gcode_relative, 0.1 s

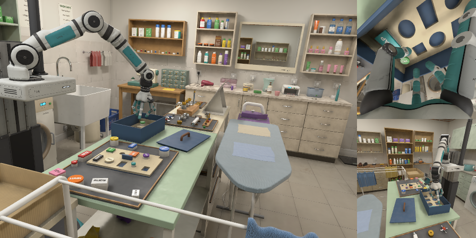R 447 461 114, -12 1 -99, -99 0 12, 47, tips 0 -31 147, 111 -36 131, 18 25 146, -19 25 146, -112 -37 130. Base. Camera 1086 -906 519, -27 92 -27, 95 30 7

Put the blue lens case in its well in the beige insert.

G91 G1 X6.7 Y-21.2 Z1.3 A0.0 B-0.3 C-0.3 S46.9
